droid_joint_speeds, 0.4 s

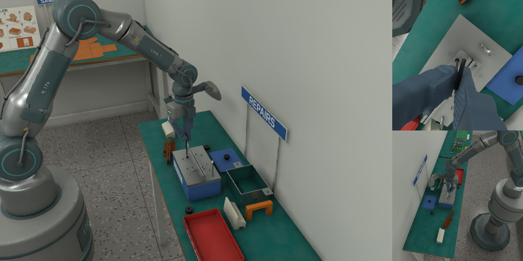R joints -24 30 104 0 46 85, 521 217 172, 0 0 -100, 87 49 -1, 3. Torso joints 195. Base. Camera 438 -901 898, 9 84 -53, 99 -13 -3

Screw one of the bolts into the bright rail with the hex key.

[0.00, -0.01, 0.00, 0.01, 0.03, -2.25, 1.00, 0.000, 0.000, 0.000, 0.000]
